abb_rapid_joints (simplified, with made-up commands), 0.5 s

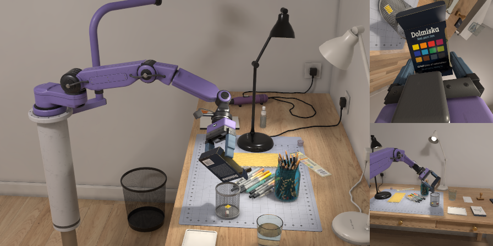R joints -25 -13 74 39 -55 71 -26, 670 264 957, 53 -57 -63, 80 11 58, 92. Camera 1692 -671 1718, -72 56 -42, 62 78 -2
MoveAbsJ [-24.7,-12.7,73.9,39.4,-54.9,71.2,-26.3], v10, fine, tool0;
g_MoveTo 91.6;

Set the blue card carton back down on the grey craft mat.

MoveAbsJ [-24.9,-14.6,70.8,43.8,-51.4,73.4,-4.7], v80, fine, tool0;
g_MoveTo 90.0;
